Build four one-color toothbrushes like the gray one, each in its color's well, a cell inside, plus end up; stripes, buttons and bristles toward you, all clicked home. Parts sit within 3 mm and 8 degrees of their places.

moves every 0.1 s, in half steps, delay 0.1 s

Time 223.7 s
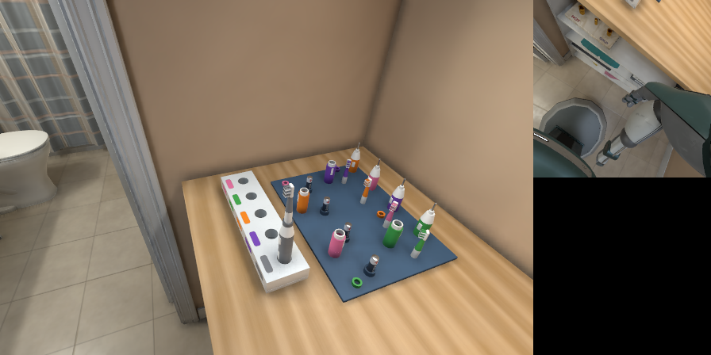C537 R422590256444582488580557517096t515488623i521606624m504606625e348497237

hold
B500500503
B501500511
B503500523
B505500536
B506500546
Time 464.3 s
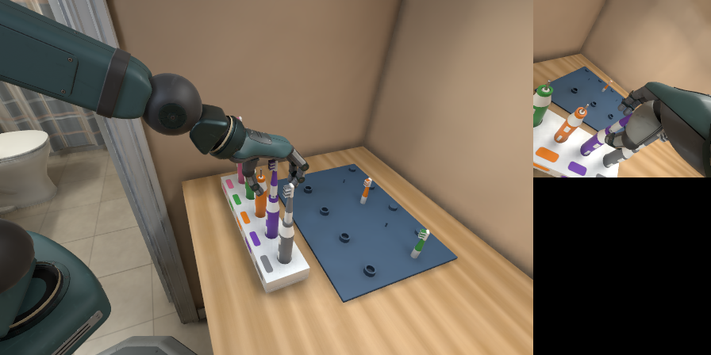C537 R504578349521597509593477530050t515514624i521579625m504579625e392495306

R500518503
R499516501
R500522500499500501500
R500526500
R499532501
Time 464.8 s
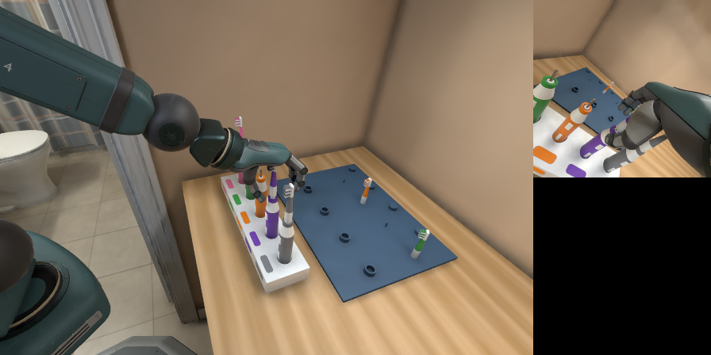C537 R504581350525596509591473533050t515514624i521579625m504579625e394495307

R497536503
R497542503
R499530501
hold
hold
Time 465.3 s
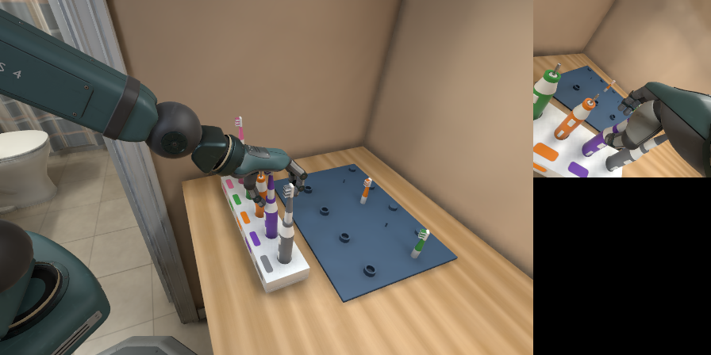C537 R504584349525596508591474533050t515514624i521579625m504579625e395495307

hold
hold
R499520504
R499510504
R499498504
R497486503500500503500
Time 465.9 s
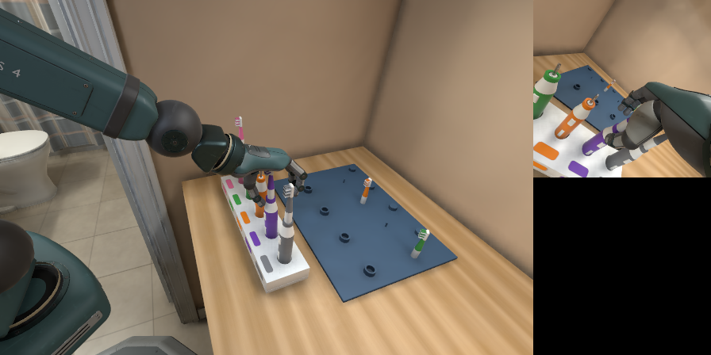C537 R504583350524597508591475533050t515514624i521579625m504579625e394495307

R493472496497502513500
R491462489493502526500
R492454491494502519500
R498446496
R501424499500502503500
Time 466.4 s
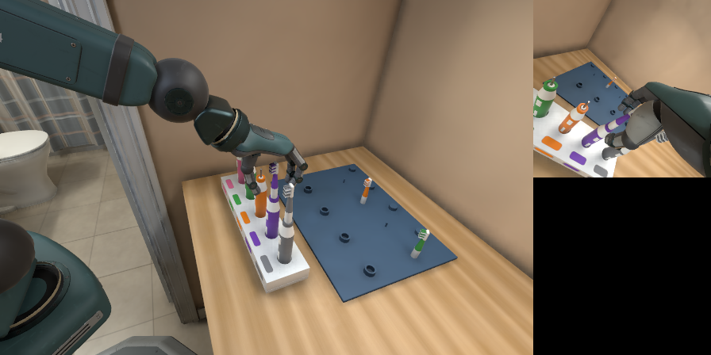C537 R502573348512599504594488533050t515514624i521579625m504579625e391496306

R510404498503504503500t500507500i500494500m500495500
R521400495504508504500t500513500i500488500m500489500
R532410491506512505500i500488500m500489500
R553448488507516504500t500501500i500499500m499500500
R573490484507518504500t500504499i500497499m500499500
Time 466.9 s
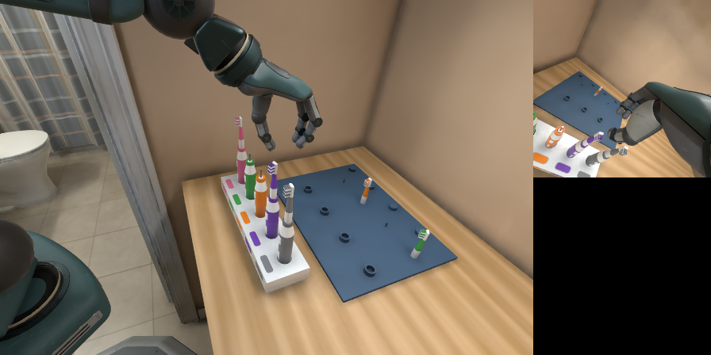C537 R509550347509599507597490523029t515525624i521568625m504570625e393495307

R585526479509520505500t500503500i500497500m500496500
R592546478510522504500t500503500m500495500
R595554475513524503500t500499500i500500501m500499500
R595556475513524503500t500503500i500498500m500499500
R596558473513524503500t500501500i500499500m500498500
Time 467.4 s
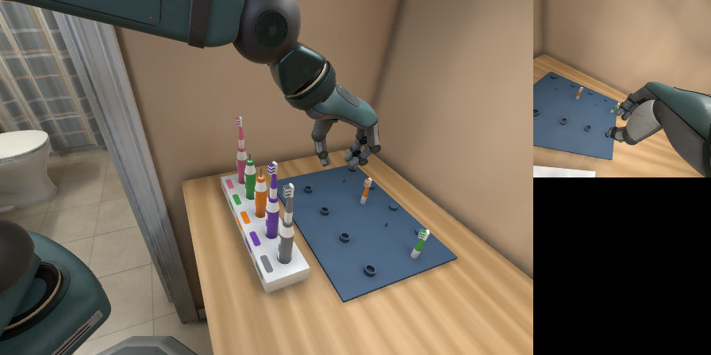C537 R533561342505599515600494502025t515527624i521566626m504568625e416497312

R596558473511524502500t500503500i500497499m500499500
R595556475511522502500t500499500i501500500
R593556473513522501500t499500500m500499500
R593556473511520499500i500501500m500499500
R594556476511518499500
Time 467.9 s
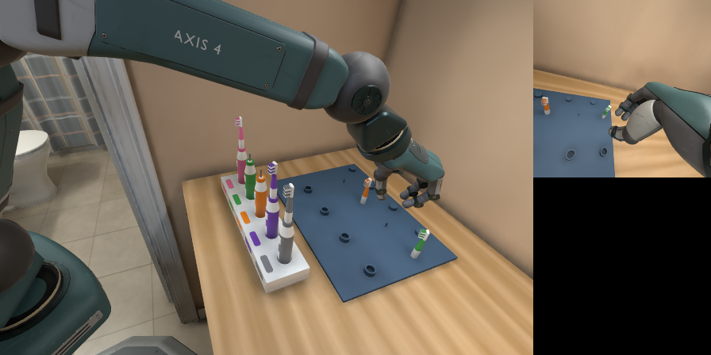C537 R559575337506597525598499481022t515528624i522565625m504565625e441507314

R591562479510516498500
R581564484507514498500
R558558492506508500500
R531548501504504498500
R511528502
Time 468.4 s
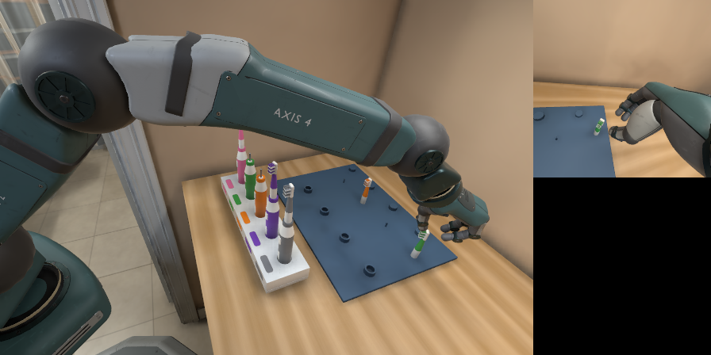C537 R577591334508595530596501471022t515528624i521565625m504565625e458520315

hold
hold
R500500500
R500502503
R500516506
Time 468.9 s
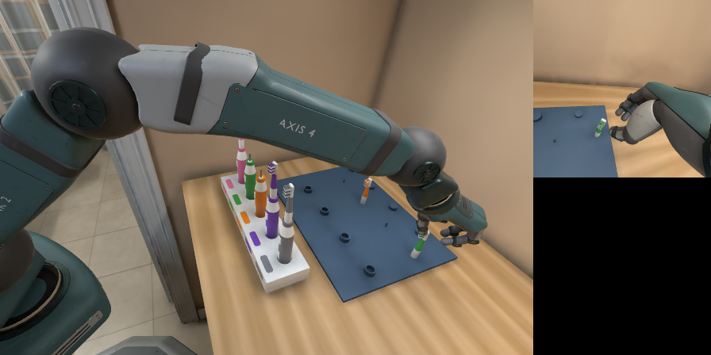C537 R577592335509595531596500471022t515528624i521565625m504565625e459521315

R502532510500498500500
R505548515
R505558518500496500500
R505560518
R505554518
